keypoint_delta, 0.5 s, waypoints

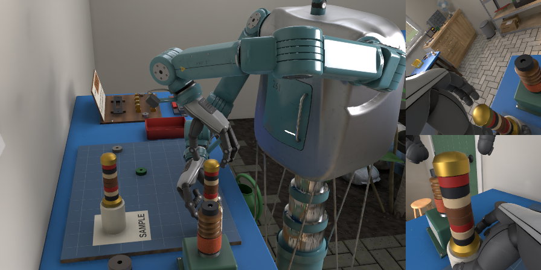R 20 620 891, 48 70 -53, -73 -1 -68, 34, tips 17 12 124, 17 78 126, 7 45 63. L 24 473 887, -1 100 0, -94 -1 35, 50, tips 15 -14 125, 24 -79 126, 6 -79 125. Base. Camera 696, 1 42 91, 100 -1 0

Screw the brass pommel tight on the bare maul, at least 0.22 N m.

R499504501490500490511501510t501534493i502469492m500500500 L500516500495500501504500498t499501500i500500500m500500499 B500500500
